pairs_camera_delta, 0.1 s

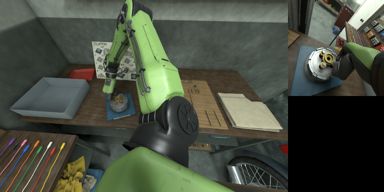R -202 6 649, -1 60 80, -31 76 -57, 5, tips 17 32 106, 18 62 108, 6 43 74, -10 40 66. Base. Head -66 52. Camera 611, 0 -61 -79

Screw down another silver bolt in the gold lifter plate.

position x=+0 y=+0 z=-1 rotation rx=-0.2 ry=-4.6 rz=-6.7 grip=-1 thumb thumb_x=+0 thumb_y=+0 thumb_z=+0 index index_x=+0 index_y=+0 index_z=+0 middle middle_x=+0 middle_y=+0 middle_z=+0 ring ring_x=+0 ring_y=+0 ring_z=+0 | base forward=+0 left=+0 turn_left=+0.0
